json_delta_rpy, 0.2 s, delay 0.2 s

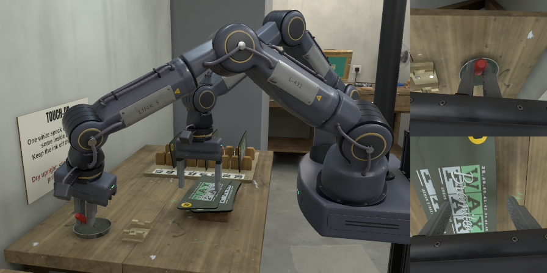R 430 167 58, 0 1 -100, 100 -4 0, 84. L 621 399 56, 22 -27 -94, 97 0 23, 12. Base. Camera 226 1068 415, 20 -95 -24, -98 -20 -1

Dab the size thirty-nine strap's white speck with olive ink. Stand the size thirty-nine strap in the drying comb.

{"right": {"position": {"x": 1.0, "y": -0.5, "z": 0.5}, "rotation": {"roll": 3.8, "pitch": 6.3, "yaw": -2.5}}, "left": {"position": {"x": -0.3, "y": 0.4, "z": 6.2}, "grip": 0.00}}
